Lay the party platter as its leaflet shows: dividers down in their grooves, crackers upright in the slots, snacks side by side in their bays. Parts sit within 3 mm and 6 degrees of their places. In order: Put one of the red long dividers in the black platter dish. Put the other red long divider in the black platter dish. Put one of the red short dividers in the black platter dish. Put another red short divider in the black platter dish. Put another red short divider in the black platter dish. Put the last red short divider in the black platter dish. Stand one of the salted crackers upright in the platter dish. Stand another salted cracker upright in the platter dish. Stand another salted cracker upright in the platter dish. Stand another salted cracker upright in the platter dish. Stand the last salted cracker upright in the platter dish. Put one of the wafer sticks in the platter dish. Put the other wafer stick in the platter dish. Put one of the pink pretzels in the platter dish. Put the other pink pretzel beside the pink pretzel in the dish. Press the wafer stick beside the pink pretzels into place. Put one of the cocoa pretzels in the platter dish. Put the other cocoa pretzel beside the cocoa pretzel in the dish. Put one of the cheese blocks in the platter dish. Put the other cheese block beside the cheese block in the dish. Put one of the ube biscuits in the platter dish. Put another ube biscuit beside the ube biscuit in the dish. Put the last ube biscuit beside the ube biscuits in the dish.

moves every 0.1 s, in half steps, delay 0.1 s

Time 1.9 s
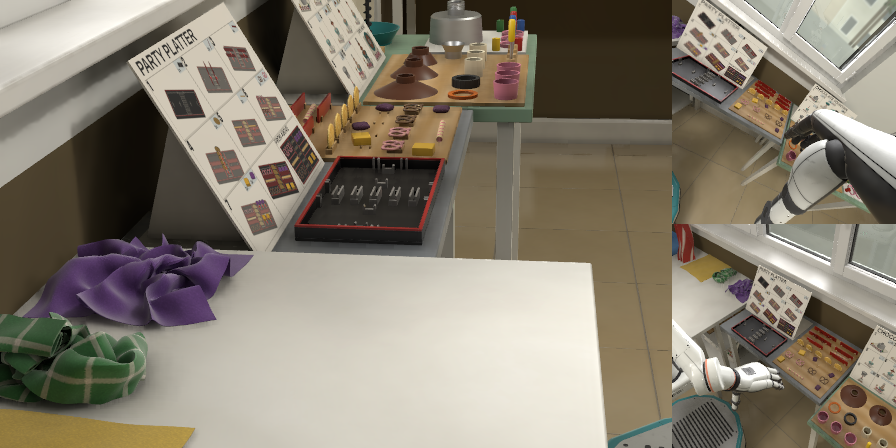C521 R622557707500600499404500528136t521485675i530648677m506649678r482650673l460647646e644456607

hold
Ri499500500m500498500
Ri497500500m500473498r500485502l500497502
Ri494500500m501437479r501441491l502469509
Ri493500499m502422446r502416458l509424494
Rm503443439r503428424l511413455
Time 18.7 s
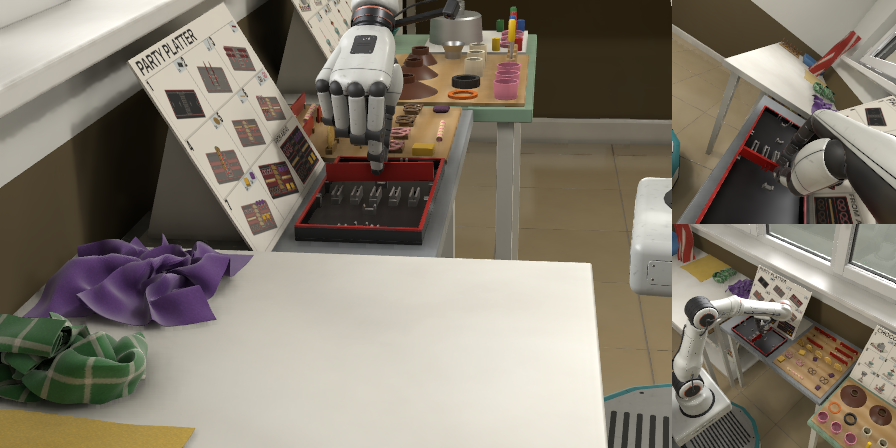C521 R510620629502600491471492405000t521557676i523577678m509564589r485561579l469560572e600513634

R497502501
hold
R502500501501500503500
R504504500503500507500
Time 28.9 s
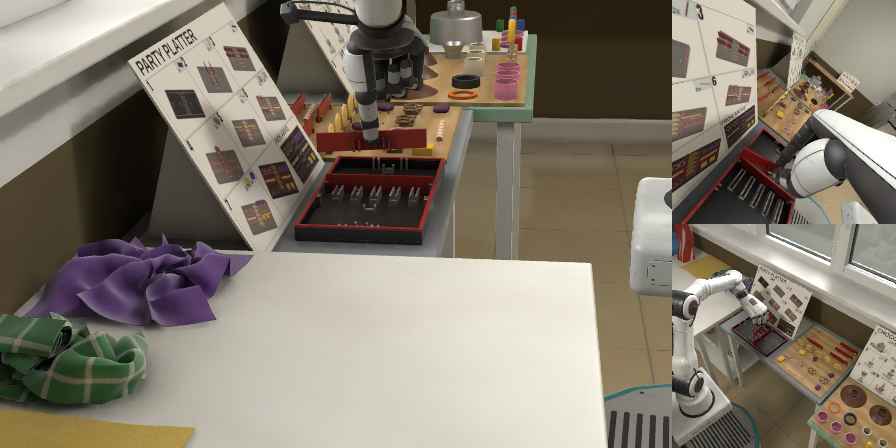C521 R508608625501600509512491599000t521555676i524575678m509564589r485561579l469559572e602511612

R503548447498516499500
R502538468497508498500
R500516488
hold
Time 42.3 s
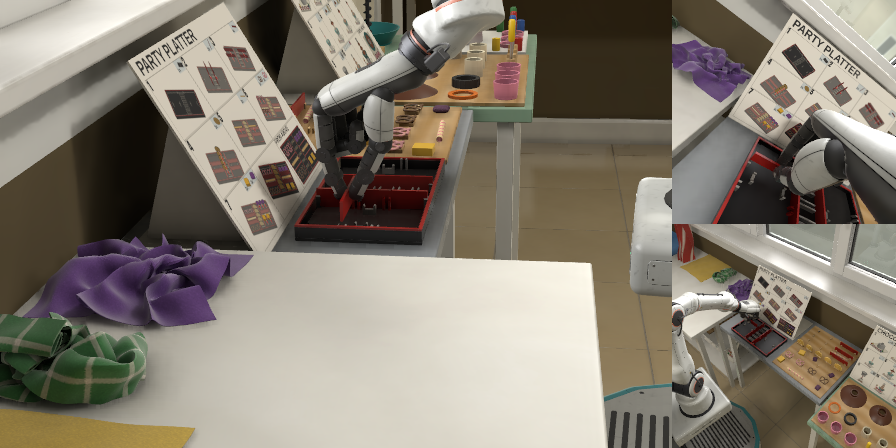C521 R499620600491600500404492525000t521557676i523577678m509564589r486561580l469559572e624505618

R501504503
R502508501
R502510501
R502512501
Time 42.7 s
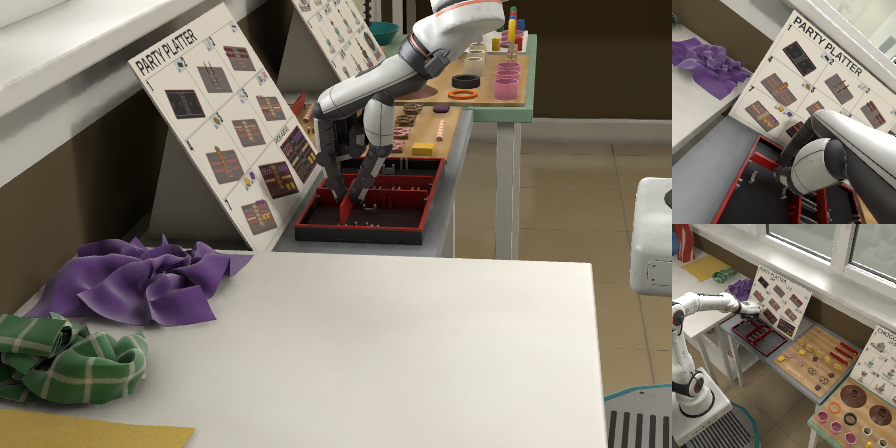C521 R499622600491600500404492525000t521557676i523577678m509564589r486561580l469559572e624505618

R500514500
R501514498
R503512499
hold
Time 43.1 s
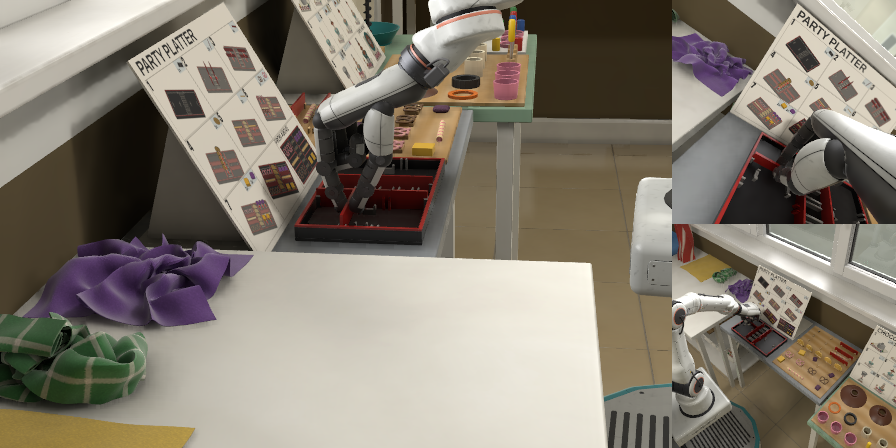C521 R499625600491600500404492525000t521557676i523577678m509564589r486561580l469559572e622506617

hold
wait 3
Rt501506498i501494498
Rt500501500i500499500
Rt500499500i500501500
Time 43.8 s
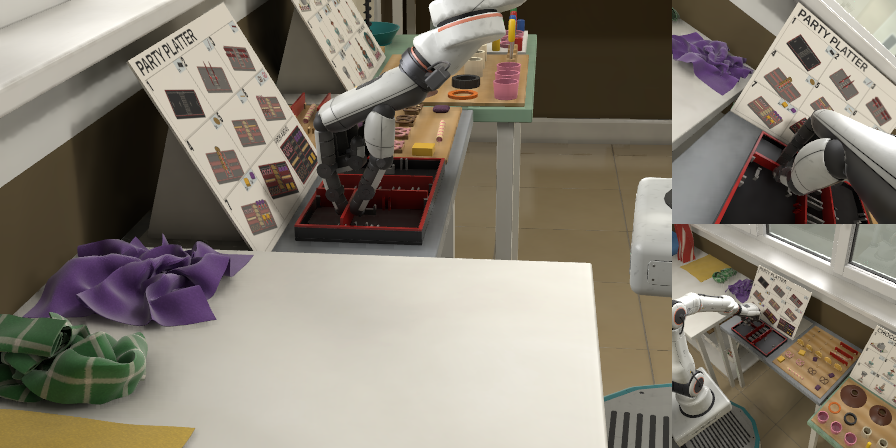C521 R499625600491600500404492525000t521557676i523577678m509564589r486561580l469559572e621506617

Rt500498500i500502500
Rt500498500i500502500
Rt500497500i499503500
Rt500493500i499507500m500499506r500497504l501498503
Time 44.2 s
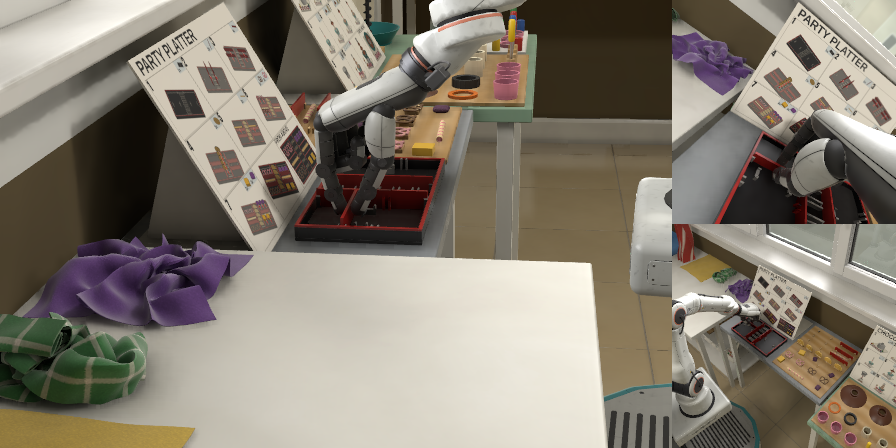C521 R499625600491600500404492525000t521554677i523579678m509564589r486561580l469559572e621506617

Ri499506500r500496505l501496505
Rm499498511r500497509l500499506
Rm499500506r500500506l500499504
R502486501m499502505r500500504
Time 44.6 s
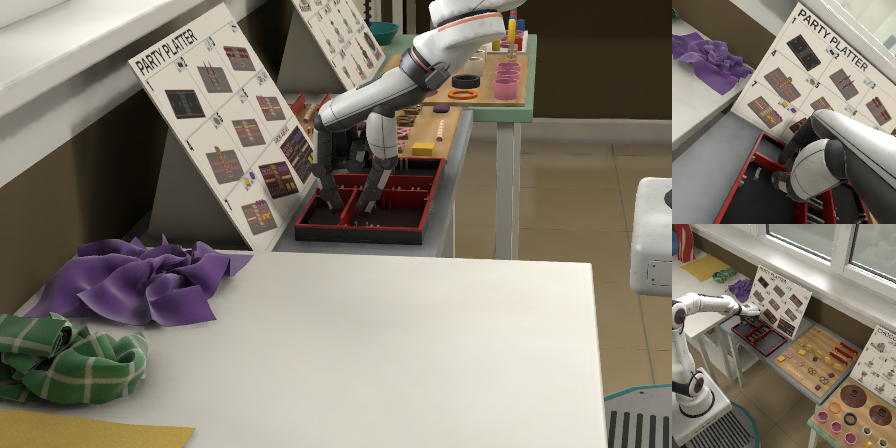C521 R499625600491600500404492525004t521548677i522585678m509562596r486557585l469556577e621506617

R501466503m500500503r500500503l500500502
R498446518m500500503r500500503l501500502
R496436547m500500503r500500503l501500502
R496448576499498497500m500500503r500500503l501500502
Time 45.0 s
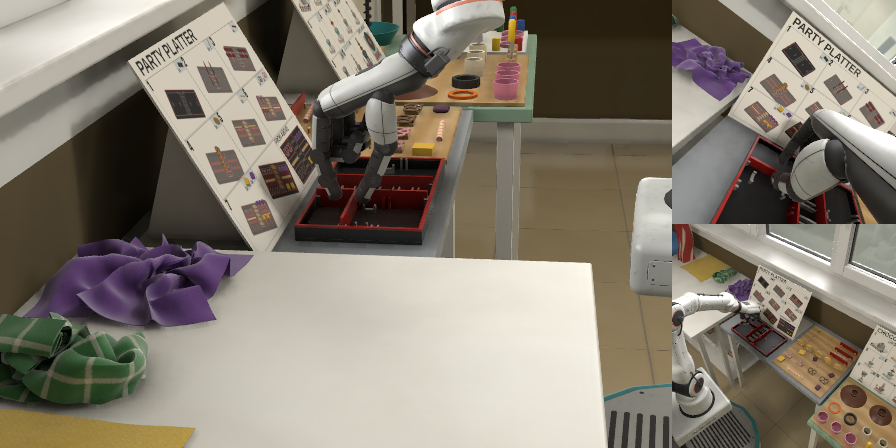C521 R499619601491600500404491525005t521548677i522586678m509562602r486557591l469556580e625505618

R493470596l500500502
R490490608501498498500m500499502l500500502
R492496609l500500502
R492498612501498498500l501499502
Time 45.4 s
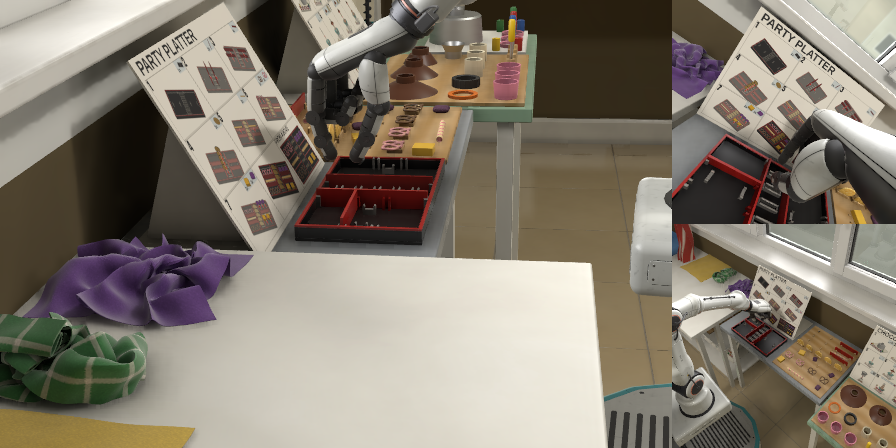C521 R498612620493600499403493524005t521548677i522586678m509562605r486557594l469556583e629505620

R492498612
R493500610503500499500
R493498610504500498500
R493498610504498498500
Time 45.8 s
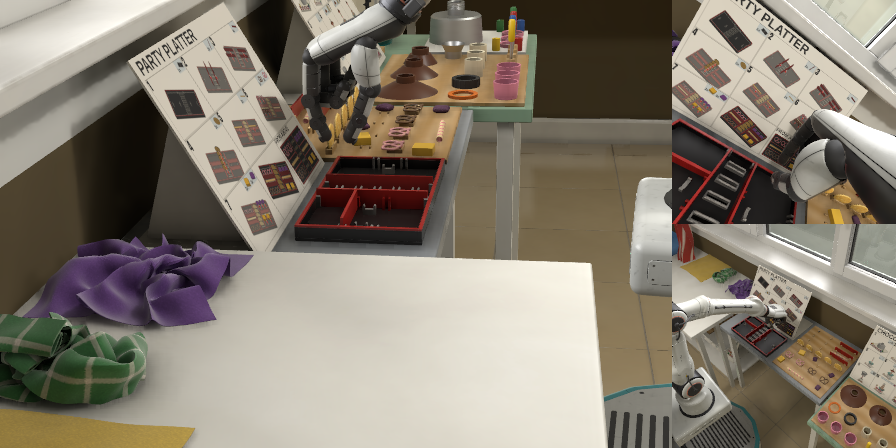C521 R496612644494600498403495522005t521548677i522586678m509562605r486557594l470555585e624505623

R493498610
R493500610503498499500
R493500607501498498500
R492500609
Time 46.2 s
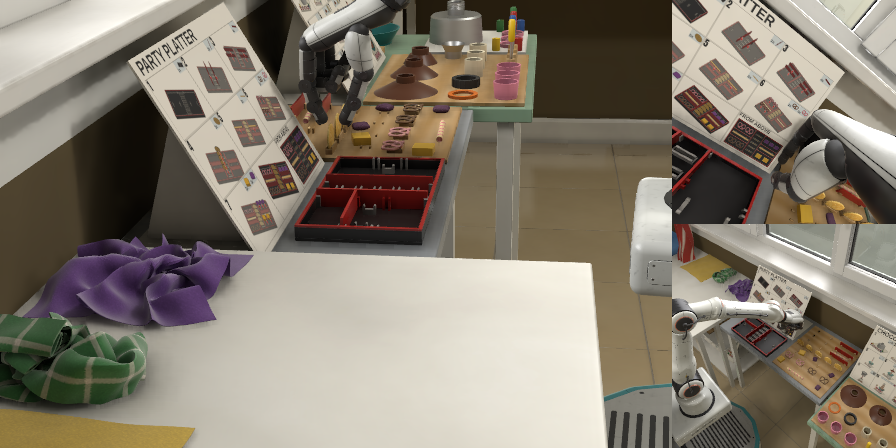C521 R494612668496600499402496521005t521548677i522586678m509562605r486557594l470555585e617507629

R493498610503500499500
R493498607504500498500
R493498607
R493498607501498498500
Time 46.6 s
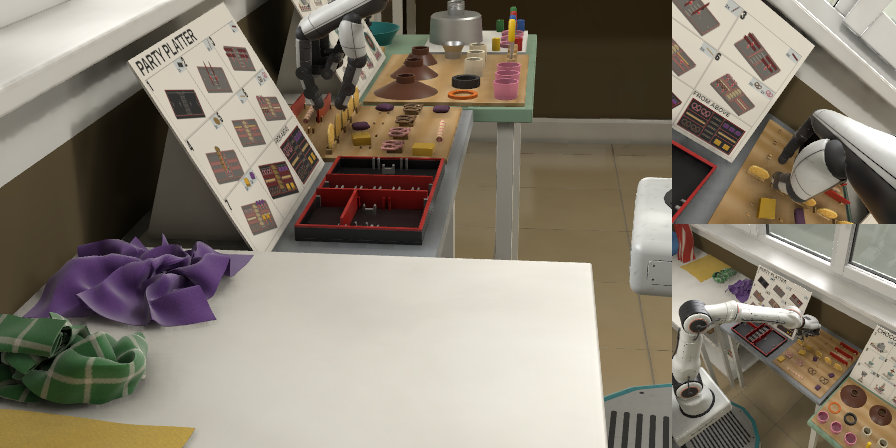C521 R492612691498600499402498520005t521548677i522586678m509562605r486557594l470555585e608511638

R493498607
R493498607503498499500
R493498607
R492502602503500499500
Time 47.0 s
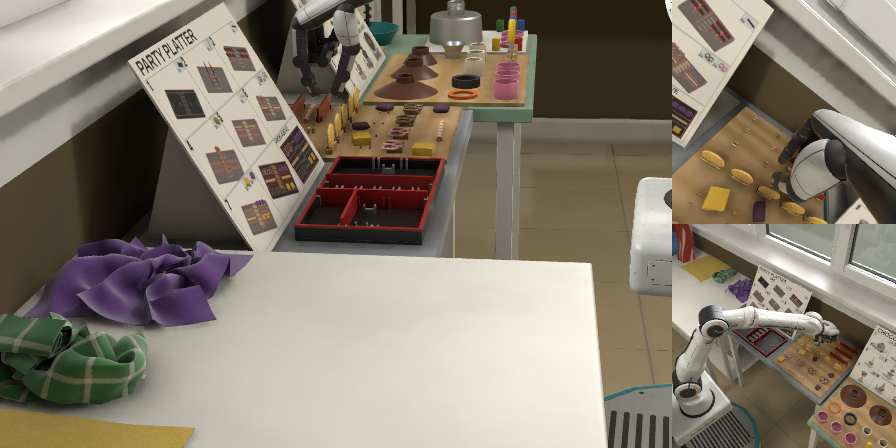C521 R491612715499600499402499518005t521548677i522586678m509562605r486557594l470555585e600518651

R491512594
R494522579503500499500
R497528560
R497524534
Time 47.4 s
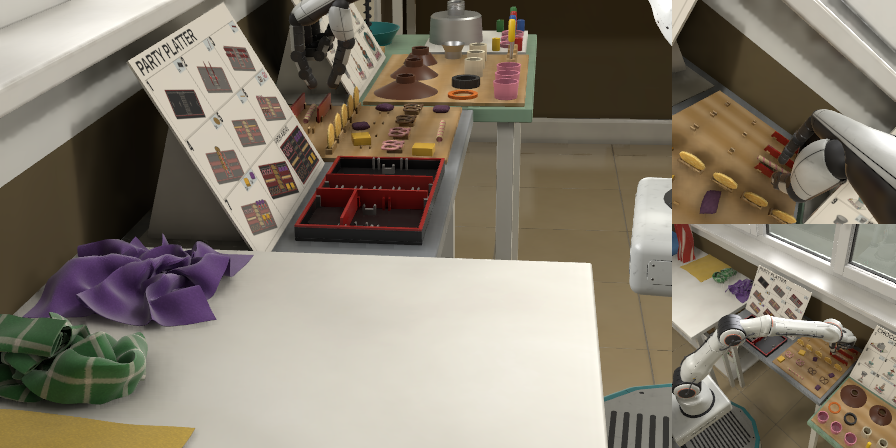C521 R489615736501600499401501517005t521548677i522586678m509562605r486557594l470555585e593528664

R500510514
hold
hold
R500498496
